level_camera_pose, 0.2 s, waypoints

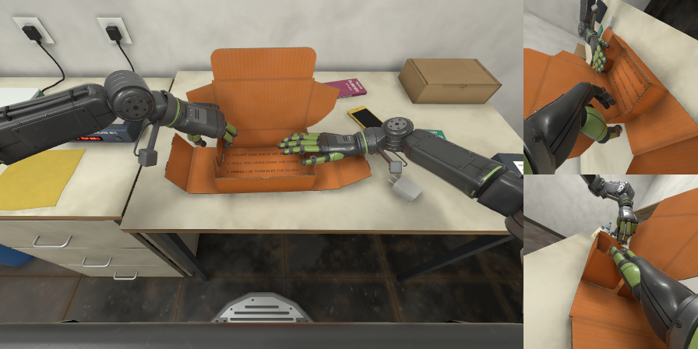R 128 510 372, -52 85 -10, -85 -51 12, 30, tips 56 103 75, 27 143 97, 4 154 102, -18 144 97, -40 124 84. L -116 428 396, -2 93 37, -100 2 -9, 42, tips 15 -18 124, 23 -76 125, 7 -76 125, -9 -40 66, -21 -39 59. Base. Head 0 55. Camera 518, 0 82 57, 100 0 0
R532627343448585490415449512030t500500500i500500500m500500500r500500500l500500500 L471607349498593537400502491042t500500500i500500500m500500500r500500500l500500500 B500500500 E500500

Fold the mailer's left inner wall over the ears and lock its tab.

R533631342450585486414452514031t500499501m500499500l500493508 L465600348500594533401504490044t500501500i500499500m500499500r500500499 E499499
